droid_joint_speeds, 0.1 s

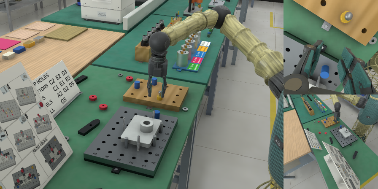R joints 142 69 46 121 -73 -87 -33, 584 -388 120, 0 0 -100, -98 21 0, 45. Torso joints 583. Base. Camera 842 889 815, -13 -87 -48, -99 13 3

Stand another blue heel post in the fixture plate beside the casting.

[0.23, 0.39, -0.12, -0.15, -0.16, -0.33, -0.40, 0.60, 0.000, 0.000, 0.000, 0.00]
